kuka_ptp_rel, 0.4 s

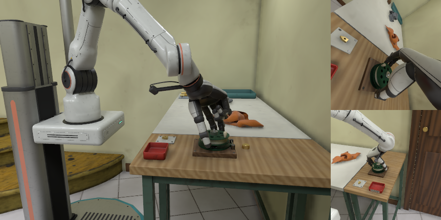R joints 31 23 107 36 63 -161, 606 -160 54, 33 -11 -94, 31 95 0, 111, tips 21 0 177, 34 131 178, 9 133 178, -14 57 94, -30 55 84. Torso joints 443. Base. Camera 564 -911 310, -15 96 -22, 99 15 -2

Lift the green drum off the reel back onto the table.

PTP_REL {A1 -0.15, A2 0.38, A3 -0.68, A4 -1.21, A5 0.78, A6 -0.60}
GRIP(79.0)
SET_thumb({thumb_x 0.2, thumb_y 9.6, thumb_z 0.1})
SET_index({index_x 0.1, index_y -4.0, index_z 0.5})
SET_middle({middle_x 0.0, middle_y -10.0, middle_z -0.4})
